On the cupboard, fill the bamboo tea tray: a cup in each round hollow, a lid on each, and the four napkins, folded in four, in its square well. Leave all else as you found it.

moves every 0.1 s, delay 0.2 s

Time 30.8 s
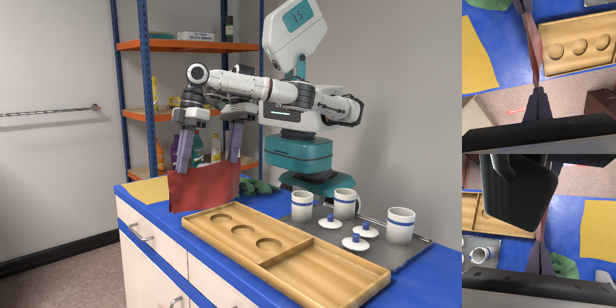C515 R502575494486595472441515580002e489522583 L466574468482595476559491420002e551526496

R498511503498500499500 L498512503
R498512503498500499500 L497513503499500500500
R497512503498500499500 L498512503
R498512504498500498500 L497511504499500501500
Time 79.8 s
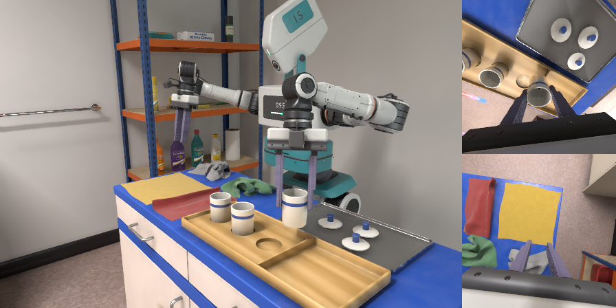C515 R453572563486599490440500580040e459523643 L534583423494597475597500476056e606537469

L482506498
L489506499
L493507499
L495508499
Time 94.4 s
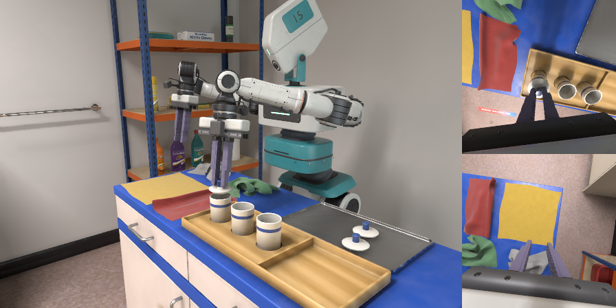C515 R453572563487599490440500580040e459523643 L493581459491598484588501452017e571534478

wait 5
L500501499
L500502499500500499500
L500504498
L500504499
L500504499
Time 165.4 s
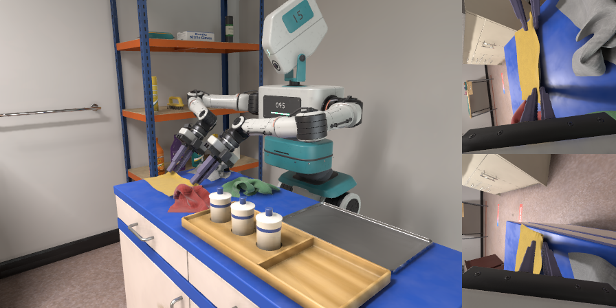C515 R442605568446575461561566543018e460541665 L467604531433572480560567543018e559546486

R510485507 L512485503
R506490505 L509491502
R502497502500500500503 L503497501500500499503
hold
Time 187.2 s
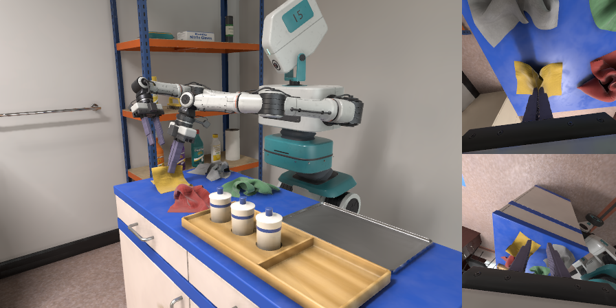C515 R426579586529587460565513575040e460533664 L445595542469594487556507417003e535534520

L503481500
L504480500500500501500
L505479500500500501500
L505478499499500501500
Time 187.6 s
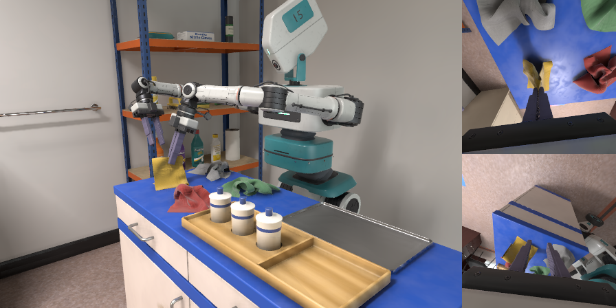C515 R426579586529587460565513575040e460533664 L446587542467593485556507417003e536529519

L505478499
L505478500
L504487500
L502496500500499501500
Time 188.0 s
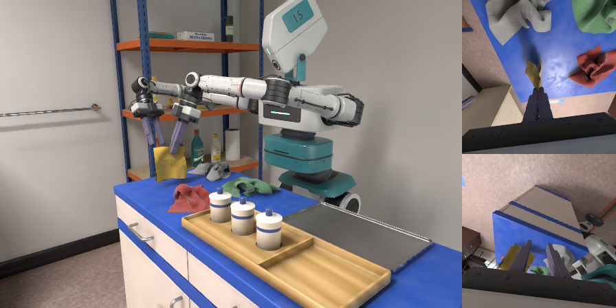C515 R426579586529587460565513575040e460533664 L449577542466593485556507417003e538524518

hold
L500500499500500500500
hold
hold
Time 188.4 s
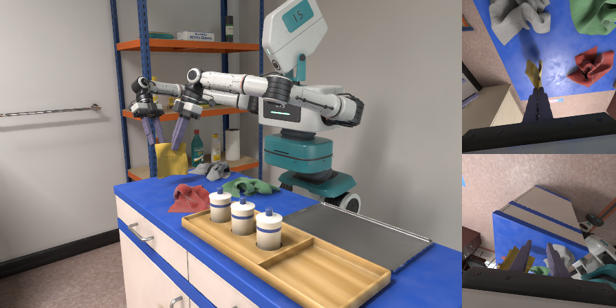C515 R426579586529587460565513575040e460533664 L449575542465592484556507418003e538522517

hold
hold
hold
hold
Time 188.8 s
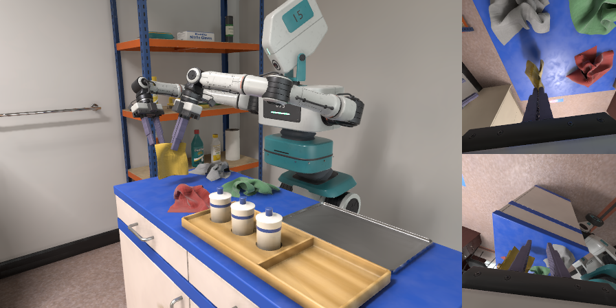C515 R426579586529587460565513575040e460533664 L449575542465593484556507418003e538522517

hold
hold
hold
hold
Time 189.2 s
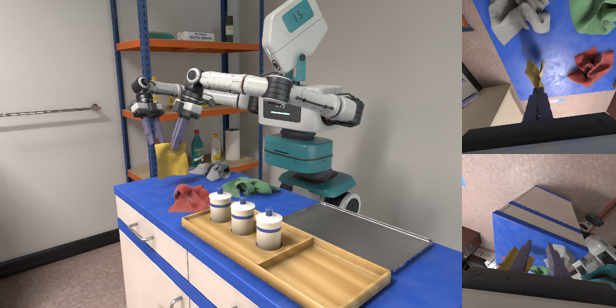C515 R426579586529587460565513575040e460533664 L449575542466593484556507418003e538522517

hold
hold
hold
hold
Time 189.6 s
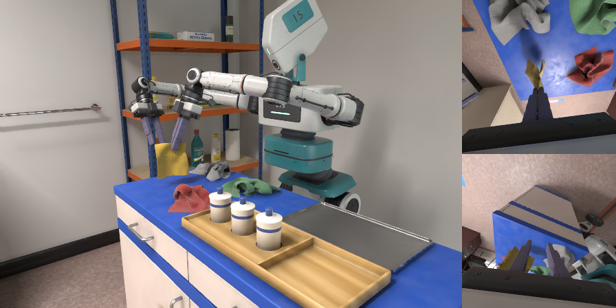C515 R426579586529587460565513575040e460533664 L449575542466593484556507418003e538522517

hold
hold
L511493492498497500500
L523485484497493500500
L528482480498492500500
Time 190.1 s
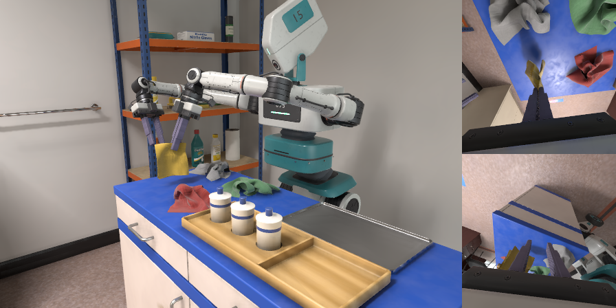C515 R426579586529587460565513575040e460533664 L449575542466593484556507418003e538522517

L528484481498492500500
L527485480497492500500
L527486480497492499500
L526488479498492499500
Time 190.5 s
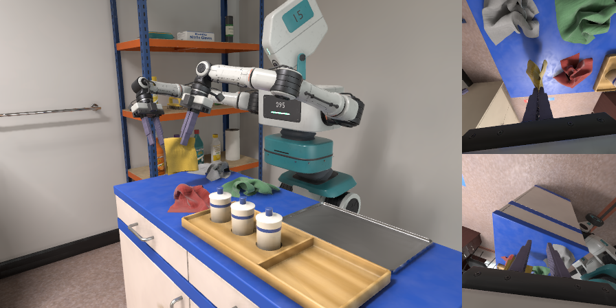C515 R427579586529587460565513575040e460533664 L459569535466592478563505423003e545517509

L526490479498492499500
L526492478497492500500
L526495478497491500500
L526498477498490499500
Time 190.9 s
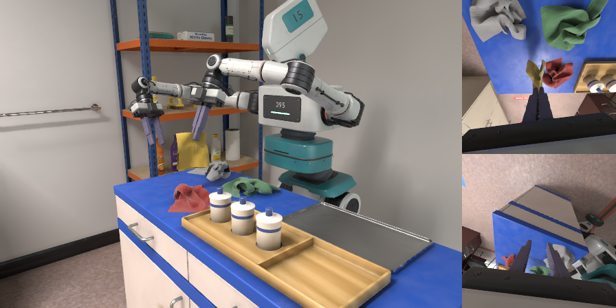C515 R426579586529587460565513575040e460533664 L472563525470591470573502432003e552512501

L526499476499489499500
L526499476500489500500
L526499476500489500500
L526500476500488499500
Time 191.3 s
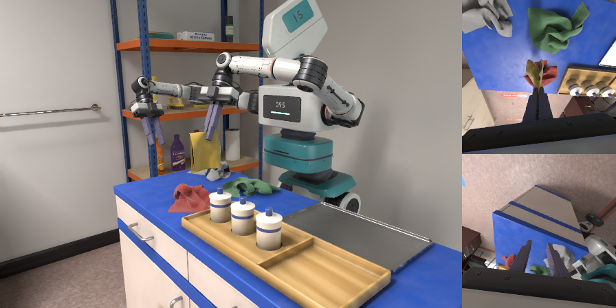C515 R426579586529587460565513575040e460533664 L483561515474589463582500443003e560510495

L525500476500488499500e519494490
L525499476499488500500e522489492
L526499475499488500500e522493491
L526499475500489500500e521498490
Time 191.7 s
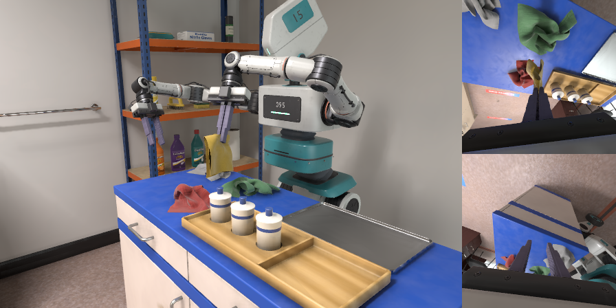C515 R426579586529587460565513575040e460533664 L494561504481589460591500458003e568509489

L526500475500489499500e522495492
L526500474500488499500e523491495
L525499474500488500500e522495494
L524499474500489500500
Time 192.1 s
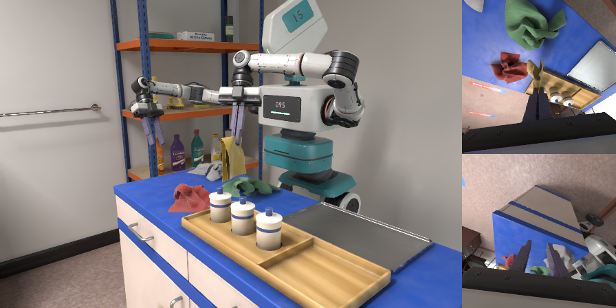C515 R426579586529587460565513575040e460533664 L506561493488589456597500474003e578507485

L524500473499489500500
L524500472499489502500
L525500471499489504500
L525500470499490504500
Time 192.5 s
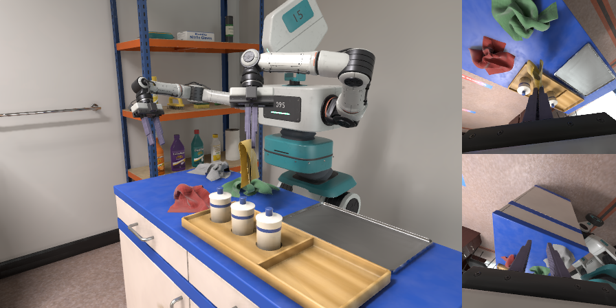C515 R426579586529587460565513575040e460533664 L517561481496589455600500491003e588507481

L525500469499490504500
L524500468499490504500
L524500467499490504500e527507496
L524500466498491504500
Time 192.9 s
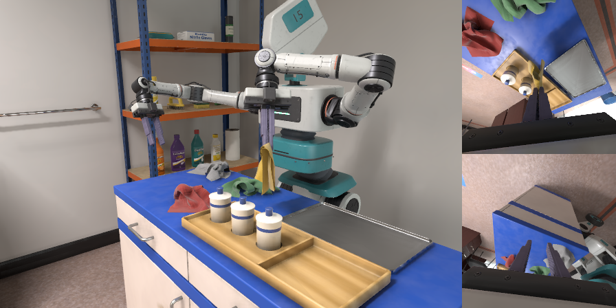C515 R426579586529587460565513575040e460533664 L528561468497588453600507507003e600511477

L523500467498491505500
L522501467499490505500
L520501467499490504500
L519500468499490504500
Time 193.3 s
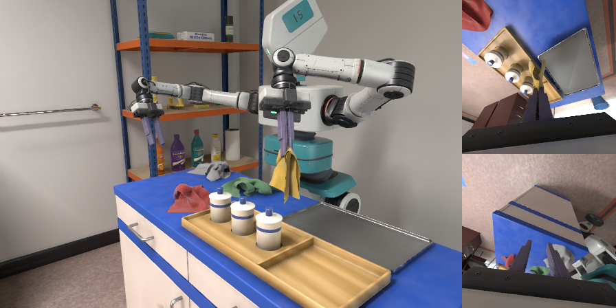C515 R426579586529587460565513575040e460534664 L538561453498587452597514521003e612515475

L517500470498490504500
L515501471498490504500
L513501472499491504500
L511500471498492505500
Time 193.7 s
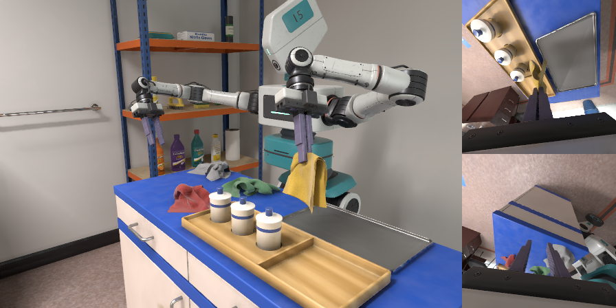C515 R426579586529587460565513575040e460533664 L546561439500587450591520535003e620520474

L508500469497494504500e506501501
L503501467497495504500
L499501464497494504500
L496502462497494504500
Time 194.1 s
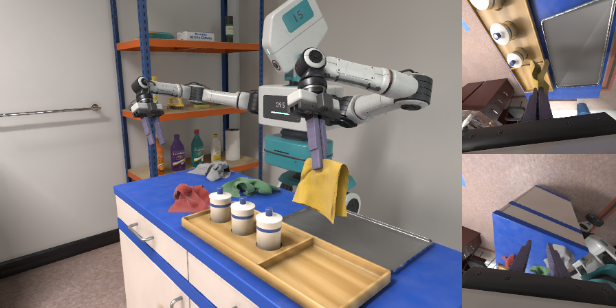C515 R427579586529587460565513575040e460533664 L551562426500586449585527545003e623522474

L493501461497495504500
L490502463497495504500
L487502466497495504500
L485502471496495504500
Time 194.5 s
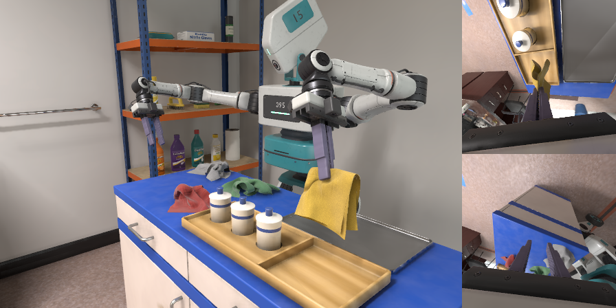C515 R426579586529587460565513575040e460533664 L550562412500584446580532551003e618522473

L484503477496495505500
L483504482497497504500
L483506485498499503500
L483507486498500503500
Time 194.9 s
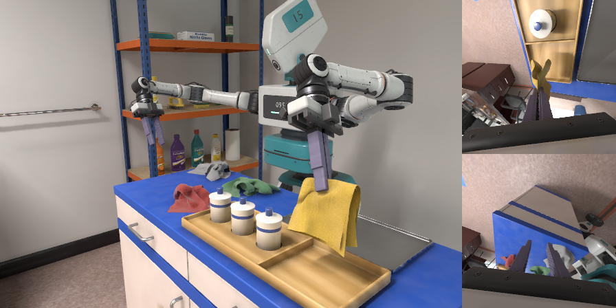C515 R426579586529587460565513575040e460533664 L544564397500582442573540556003e609522472

L484509487498500502500
L485510488498500502500
L484511488498500503500
L485512489498500503500
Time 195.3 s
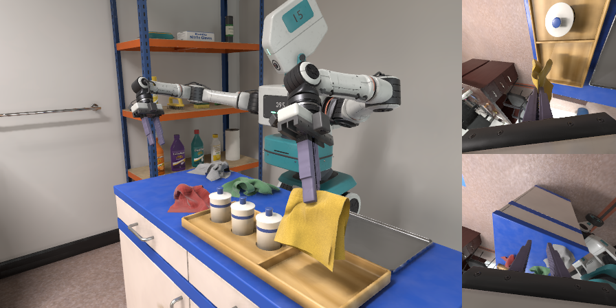C515 R426579586529587460565513575040e460533664 L537567390497580440571544556003e601524472

L486512491498500502500
L491507495
L497502498499500501500
hold
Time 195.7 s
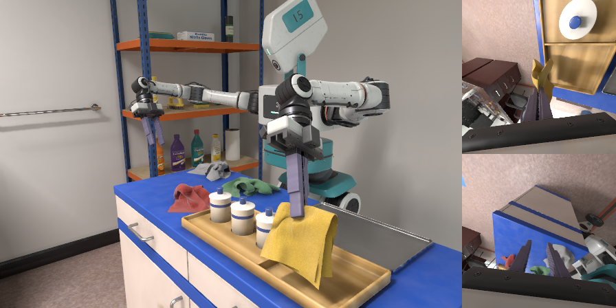C515 R426579586529587460565513575040e460533664 L531571386495579438569547555003e594526472

L501500500
hold
hold
hold
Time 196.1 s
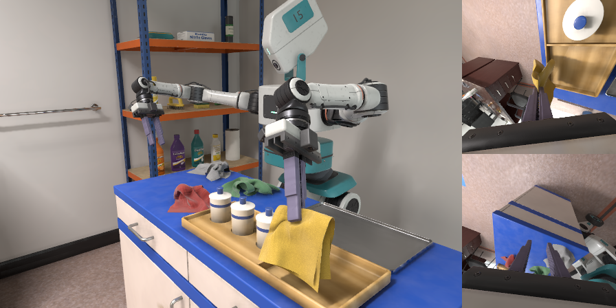C515 R426579586529587460565513575040e460533664 L529573385494578437569549554003e594527472

hold
hold
hold
hold
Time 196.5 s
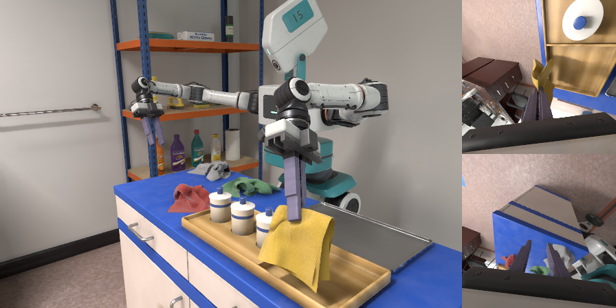C515 R426579586529587460565513575040e460533664 L529573385494578437569549554003e594527472

hold
hold
hold
hold
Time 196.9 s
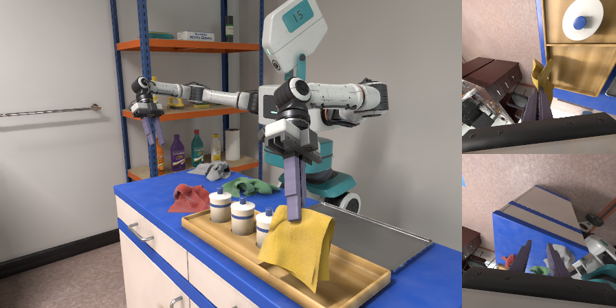C515 R426579586529587460565513575040e460533664 L529573385494578437569549554003e594527472

hold
hold
L502503502
L504507503499500501500
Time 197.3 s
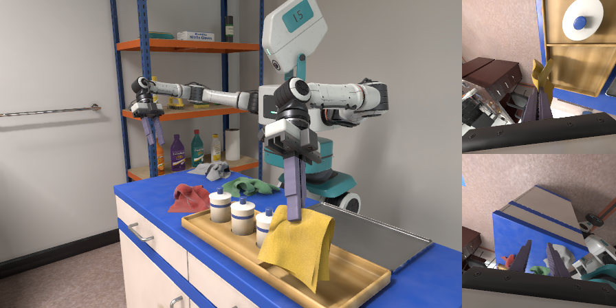C515 R426579586529587460565513575040e460533664 L529573385494578437569549554003e594527472

L506508503
L506508504
L505508505500501501500
L506508504
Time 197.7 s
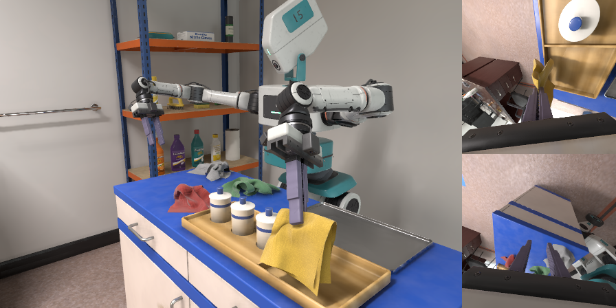C515 R426579586529587460565513575040e460533664 L531575386493577437568550553003e598528471

L507508504500500501500
L506508505
L506509504499500501500
L507509504498500502500
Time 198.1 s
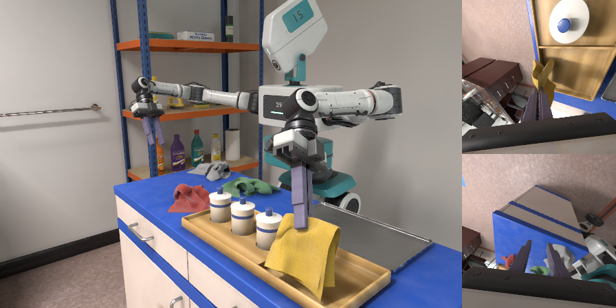C515 R426579586529587460565513575040e460533664 L533578388492577437568551553003e603529470

L508510505
L507509506499500502500
L506510506499500502500
L508510506499500502500
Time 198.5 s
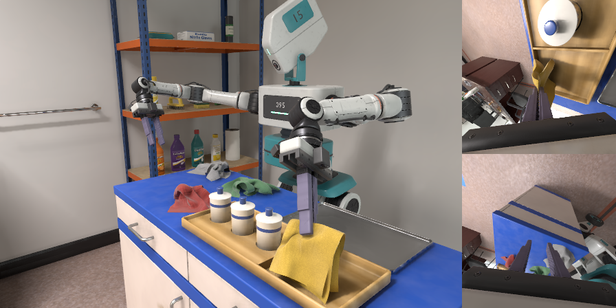C515 R427579586529587460565513575040e460534664 L537582390490575435567553552003e609531470

L508510506499500502500
L508510506499500502500
L507510506498500502500
L508510506
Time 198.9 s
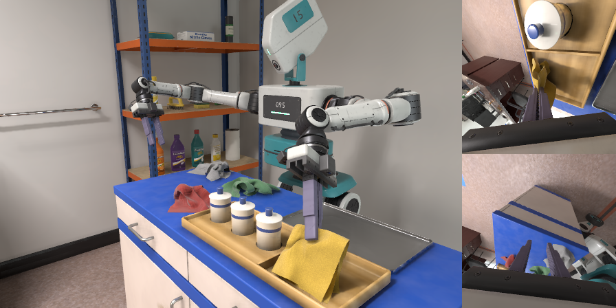C515 R426579586529587460565513575040e460534664 L540587393488574434565556551003e616533470

L508510506499500502500
L507509505499499502500
L507509505499499502500
L506509506499500501500
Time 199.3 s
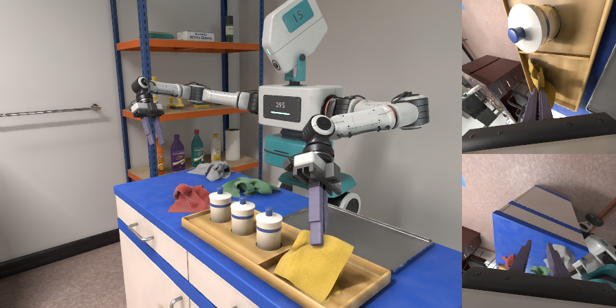C515 R426579586529587460565513575040e460533664 L543591396486572432564559549003e622535471

L507509506499500501500
L506508505499500502500
L506508505499500502500
L506509505499500502500
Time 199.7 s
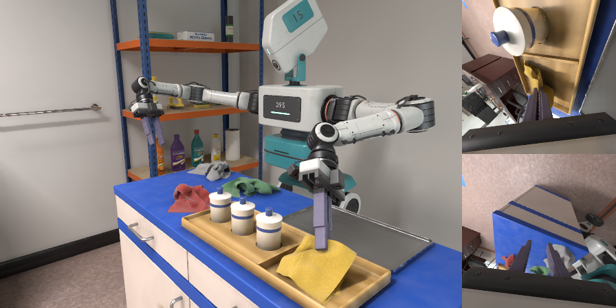C515 R426579586529587460565513575040e460533664 L546595398485570431562561549003e626537471

L507509505498500501500
L507509505499500501500
L506508505499500502500
L506508505
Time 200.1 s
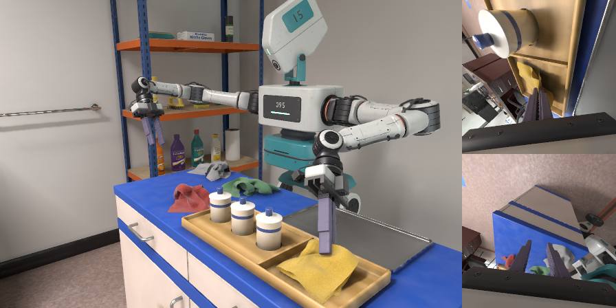C515 R426579586529587460565513575040e460533664 L549599400483568429561564547003e630540472

L507508505499500501500
L506507504499500502500
L503504502
L501502501
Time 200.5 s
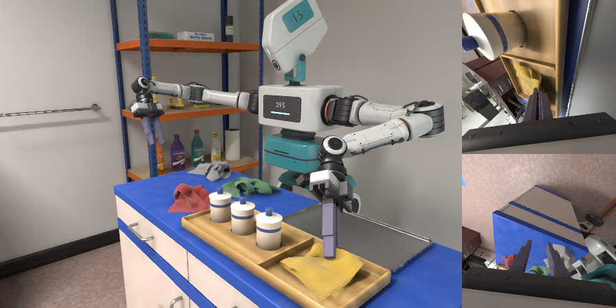C515 R426579586529587460565513575040e460533664 L552602402482567428559566546003e634541474

hold
hold
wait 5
L498499499500500500510
L497499497500500500513
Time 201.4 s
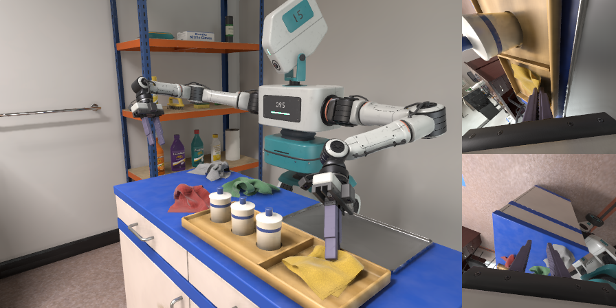C515 R426579586529587460565513575040e460533664 L553603403481566428558567546003e635542474

L498498498
L499497500500500500515
L501494503
L502492506
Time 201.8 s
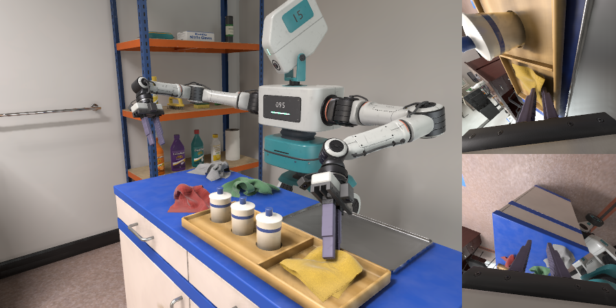C515 R426579586529587460565513575040e460533664 L552603402481566428559567546018e634542474

L502489509
L500488510
L499489507
L498489504500500500503
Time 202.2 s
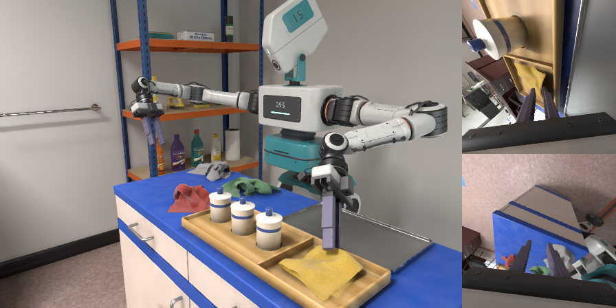C515 R426579586529587460565513575040e460533664 L552599405480566428559567546018e636541475

L498490503
L498491503
L498494501
L499498500
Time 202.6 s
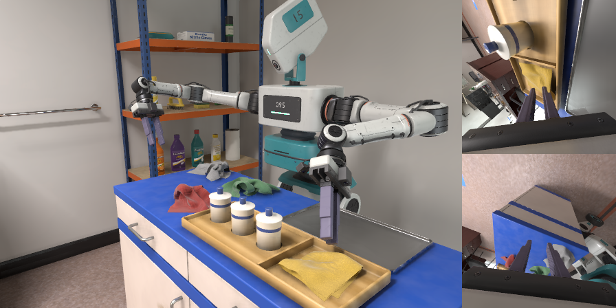C515 R426579586529587460565513575040e460533664 L552594408481566428559567546020e637541475

hold
hold
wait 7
L501491513505502500500
L502482526510503500503
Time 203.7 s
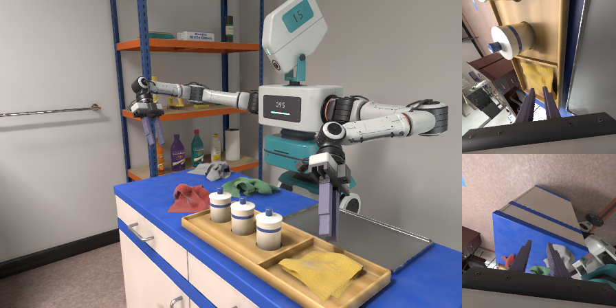C515 R426579586529587460565513575040e460533664 L551593408481566428559567546021e637541475

L501478532511504499500
L500481531512504499505
L498482530512503500500
L497483530512503500500
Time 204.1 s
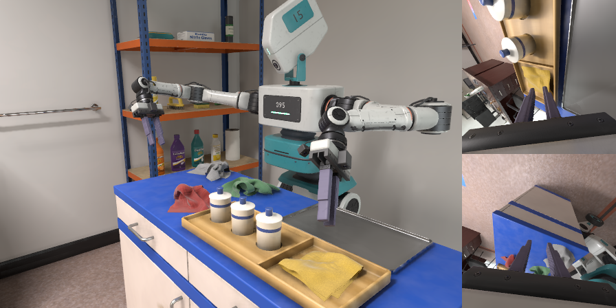C515 R427579586529587460565513575040e460533664 L552587417478574436561561551024e640540476

L494485529512504499500e496490499
L491486527512504499504
L489488525512504500500
L487492523512503500500
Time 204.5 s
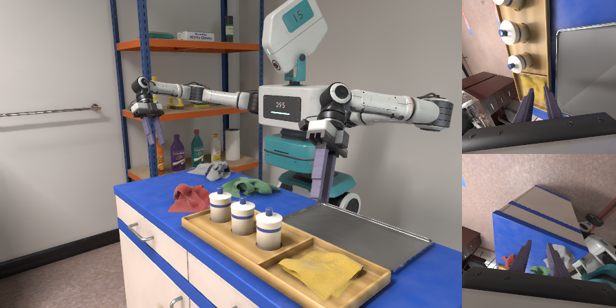C515 R426579586529587460565513575040e460533664 L551580430475584452564551557026e639537476

L483494522510500500500
L480495521508497501500
L479495521507496502500
L478495522506496502503
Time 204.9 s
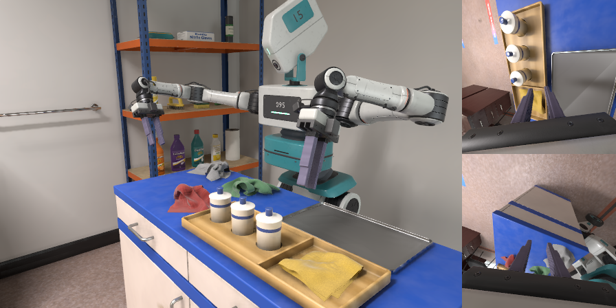C515 R427579586529587460565513575040e460533664 L545575440474591468566541563030e634533474

L477496523506496502500
L476496523507496502500e481487498
L475496523507496502500
L474496523506496502500
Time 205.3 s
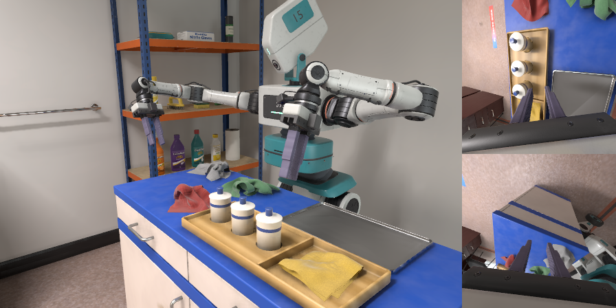C515 R426579586529587460565513575040e460533664 L535573450474593475561536571033e625529473

L475498523506496502500
L475498523507496502500
L474498522507496502503
L474498521506496502500
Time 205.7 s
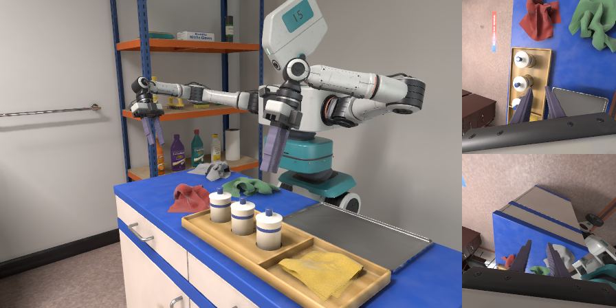C515 R426579586529587460565513575040e460533664 L524572460473595483555530578033e616524472

L475499521506496502500
L475499520507496502500
L473501518507496502500
L470504516506495502500e476494504
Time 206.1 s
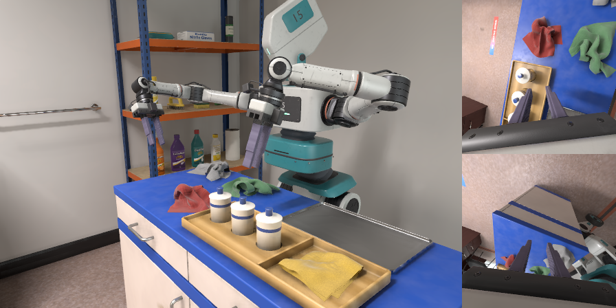C515 R426579586529587460565513575040e460533664 L514571469471595490550524583036e606522472

L467507514505494502500e473496505
L464508512505494502500
L461512510505495502500
L460514508505495502500
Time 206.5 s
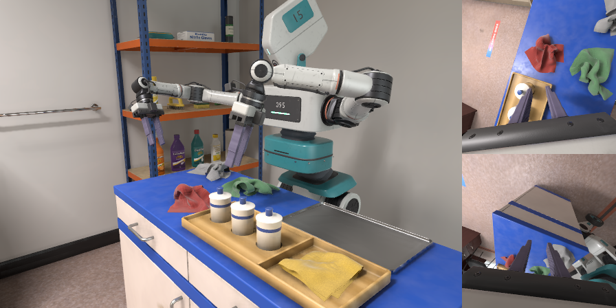C515 R426579586529587460565513575040e460534664 L500573477469595497542516589036e594520474

L461515507505494502500
L462515506505494502500
L464516505505495502500
L468516504505495502500
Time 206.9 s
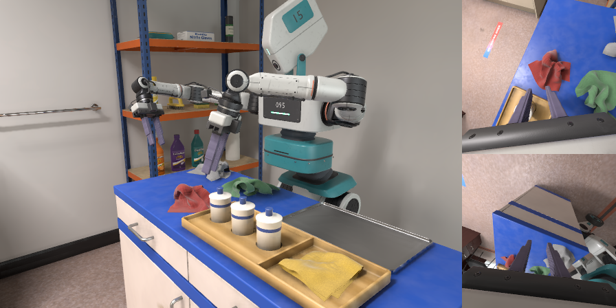C515 R426579586529587460565513575040e460534664 L483578481468595502534509593036e579523477

L475516503505494502500
L480515502504494502500
L486515501502497502500
L489514502
